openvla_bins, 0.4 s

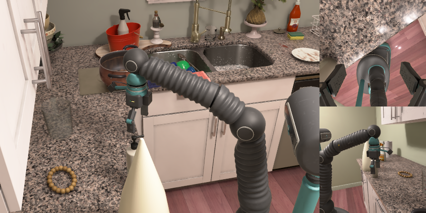R -74 57 1178, -1 84 55, 37 -51 78, 96. Camera 812, 1 -84 -55

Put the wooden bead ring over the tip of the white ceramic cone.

109 136 124 132 108 126 149
